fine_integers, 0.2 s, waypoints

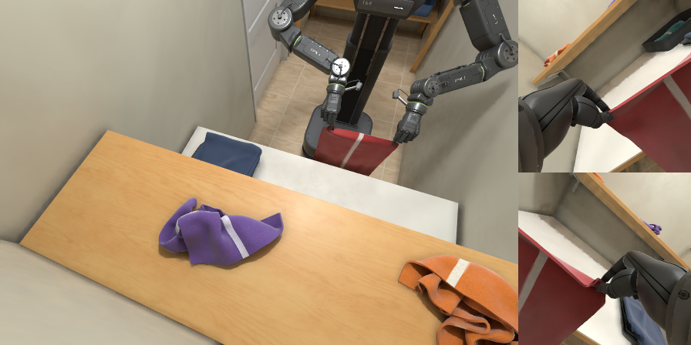R 593 -49 204, 40 9 -91, 92 2 40, 0, tips 13 37 104, 13 49 106, 5 38 53, -8 36 47, -18 35 42. L 593 180 203, 39 -9 -92, -92 3 -39, 0, tips 12 -33 104, 14 -42 105, 5 -38 53, -8 -36 47, -18 -35 42. Base. Camera 1236 -38 1009, -41 -22 -89, -36 93 -6
59277,-4940,20402,19884,20624,5052,0,1255,3655,10423,1310,4910,10643,538,3754,5283,-816,3591,4682,-1841,3493,4242,59313,18012,20321,-19815,20788,-5018,0,1194,-3332,10442,1444,-4210,10514,519,-3770,5315,-812,-3607,4661,-1828,-3509,4230,0,0,0

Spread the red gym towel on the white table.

59625,-4524,15445,20397,21085,4225,0,1956,7571,7628,2406,522,7445,534,3726,5293,-822,3605,4663,-1792,3418,4302,59652,18642,15349,-20245,21201,-4231,0,1932,-7369,7663,2391,-303,7376,520,-3771,5306,-823,-3583,4679,-1787,-3474,4263,19,0,-1
